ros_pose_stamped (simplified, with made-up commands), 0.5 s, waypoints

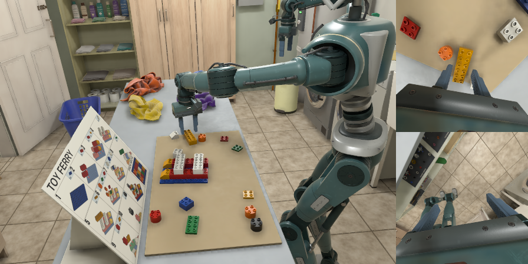R 346 -333 249, 0 0 -100, 0 -100 0, 110. L 540 256 54, 0 -1 -100, 65 76 -1, 45. Base. Camera -108 1189 644, 48 -74 -47, -85 -52 -5
right_pose: {position: {x: 0.3461, y: -0.3329, z: 0.2492}, orientation: {x: 1.000, y: 0.000, z: 0.000, w: 0.000}}
right_gripper: {position: 0.1100}
left_pose: {position: {x: 0.5404, y: 0.2562, z: 0.0539}, orientation: {x: 0.345, y: 0.939, z: -0.006, w: 0.001}}
left_gripper: {position: 0.0445}
base: {forward: 0.0000, left: 0.0000, turn_left: 0.000}

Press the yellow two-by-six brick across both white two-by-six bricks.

right_pose: {position: {x: 0.3463, y: -0.3330, z: 0.2490}, orientation: {x: 1.000, y: 0.000, z: 0.000, w: 0.000}}
left_pose: {position: {x: 0.5394, y: 0.2559, z: 0.0347}, orientation: {x: 0.346, y: 0.938, z: -0.006, w: 0.001}}
base: {forward: 0.0000, left: 0.0001, turn_left: 0.000}
